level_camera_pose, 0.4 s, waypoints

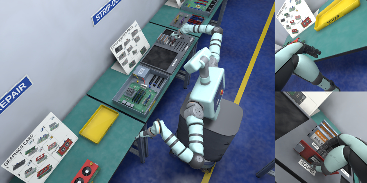R 254 1447 1660, -7 100 -1, -86 -5 52, 20, tips 13 23 104, 18 55 105, 4 56 105. L -39 1398 635, 0 100 0, 100 0 3, 81, tips 13 10 103, 18 -89 104, 3 -90 105. Base. Camera 1511, -5 80 59, 100 6 0
R564862665493600499414495552020t500500500i500500500m500500500 L490850409500600500600500503081t500500500i500500500m500500500 B500500500

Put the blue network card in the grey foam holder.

R563862665494600499415495552020 B500499501
